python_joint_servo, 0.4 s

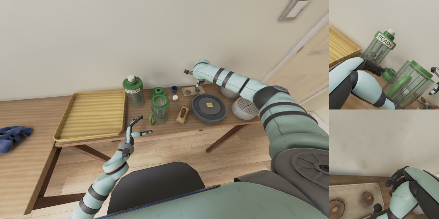R joints 59 54 -56 79 67 -100 121, 598 -360 64, 0 0 -100, 62 -79 0, 27, tips 13 12 91, 13 66 92, 5 37 62. L joints -7 21 -39 123 -29 -21 135, 366 14 94, 38 -92 -9, -92 -38 0, 79, tips 13 7 104, 17 -85 106, 3 -85 105. Torso joints 267. Base. Camera 119 -17 563, 55 -13 -82, -21 -98 2
right.servo_j([1.021, 0.941, -0.974, 1.385, 1.173, -1.737, 2.117])
right.gripper.move(0.027)
right.move_thumb(0.013, 0.012, 0.091)
right.move_index(0.013, 0.066, 0.092)
right.move_middle(0.005, 0.037, 0.062)
left.servo_j([-0.125, 0.369, -0.689, 2.151, -0.513, -0.371, 2.350])
left.gripper.move(0.079)
left.move_thumb(0.013, 0.007, 0.104)
left.move_index(0.017, -0.085, 0.106)
left.move_middle(0.003, -0.085, 0.105)
torso.move(0.267)
base.move(0.000, 0.000, 0.000)

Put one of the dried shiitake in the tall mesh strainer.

right.servo_j([1.012, 0.905, -0.983, 1.311, 1.135, -1.696, 2.116])
right.move_thumb(0.013, 0.012, 0.090)
left.servo_j([-0.126, 0.369, -0.689, 2.151, -0.514, -0.370, 2.349])
left.move_thumb(0.013, 0.007, 0.105)
left.move_middle(0.003, -0.086, 0.105)
